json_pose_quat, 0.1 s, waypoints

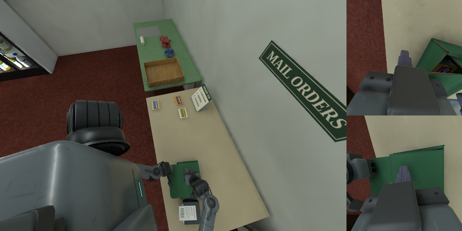R 280 61 156, -9 52 -85, 96 -18 -21, 0. L 149 113 79, 0 0 -100, 98 -17 1, 0. Base. Head 70 62. Camera 182 60 1063, 16 44 -89, 94 -35 0
{"right": {"position": [0.280, 0.061, 0.156], "rotation": [0.241, -0.757, -0.594, -0.128], "gripper": 0.000}, "left": {"position": [0.149, 0.113, 0.079], "rotation": [0.002, 0.766, 0.643, 0.001], "gripper": 0.000}, "base": [0.000, 0.000, 0.000], "head": [1.218, 1.087]}

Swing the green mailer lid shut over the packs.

{"right": {"position": [0.276, 0.063, 0.150]}, "left": {"position": [0.159, 0.112, 0.067], "rotation": [-0.001, 0.768, 0.641, 0.000]}, "head": [1.211, 1.087]}
